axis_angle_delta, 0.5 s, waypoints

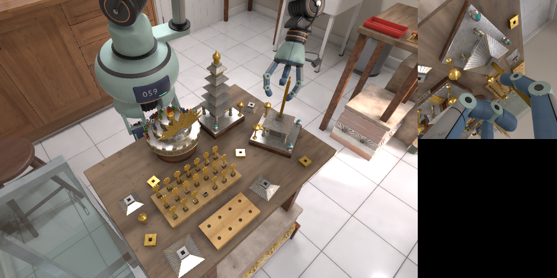R 431 282 148, 34 -49 -80, 49 -64 60, 43, tips 0 29 102, 26 15 147, -26 15 147. Base. Camera 856 -201 655, -57 31 -76, 51 86 -3

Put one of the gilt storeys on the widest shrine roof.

position: -5.0 -11.3 8.6; rotation: 0.26 0.45 0.85 28.4; gripper: 4.4; thumb: 0.0 0.0 0.0; index: 0.1 0.0 0.0; middle: 0.0 0.0 0.0
